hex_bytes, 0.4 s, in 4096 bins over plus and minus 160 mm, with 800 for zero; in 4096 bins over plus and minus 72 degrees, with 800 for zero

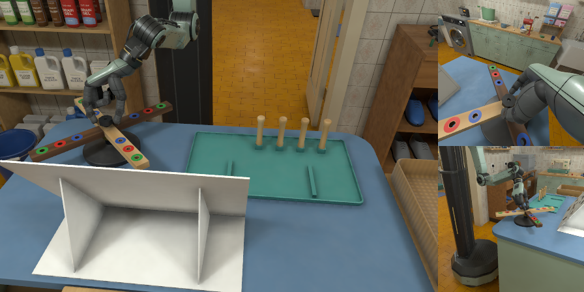R -312 520 802, -2 90 -43, -100 -1 4, 26, tips 19 24 149, 20 86 150, 8 53 78, -14 51 68. Camera 1480, 0 61 79, 100 0 0

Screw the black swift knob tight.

81280680092073F54BC337FE81F8037F37FD8028007FB8618077EE861
